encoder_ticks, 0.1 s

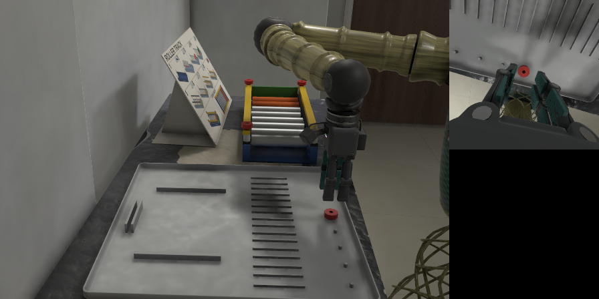R joints 94 22 92 127 -85 -91 108, 475 86 841, 0 -1 -100, -5 -100 1, 38. Torso joints 479. Base. Camera 719 989 1335, -1 -91 -41, -100 1 1
3117,2300,3098,3495,1082,1008,3277,38,479,0,0,2048

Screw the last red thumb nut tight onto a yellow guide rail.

3107,2300,3085,3500,1058,1018,3281,38,479,0,0,2048
